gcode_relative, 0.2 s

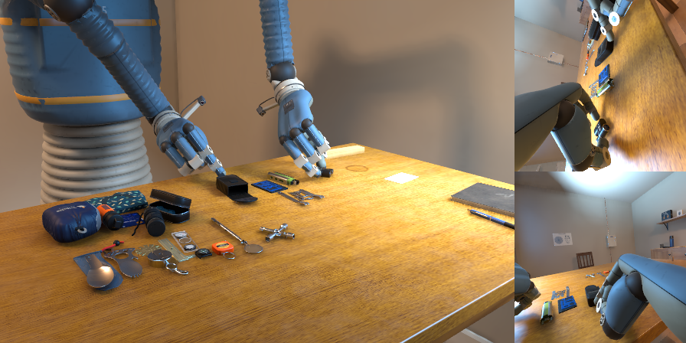R 651 91 29, 71 29 -64, 64 -65 41, 0, tips 37 70 129, 32 77 199, 10 70 120, -18 65 107. L 757 351 16, 50 36 -79, -59 80 0, 32, tips 29 -35 182, 29 -115 184, 10 -70 120, -18 -65 107. Camera 1683 -557 404, -76 57 -29, 60 80 1

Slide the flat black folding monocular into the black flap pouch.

T2 G91 G1 X2.5 Y0.9 Z-2.9 A0.0 B0.0 C0.0 S29.6
T2 M100 (thumb) -0.1 -2.6 -2.7
T2 M100 (index) 1.4 3.7 -6.1
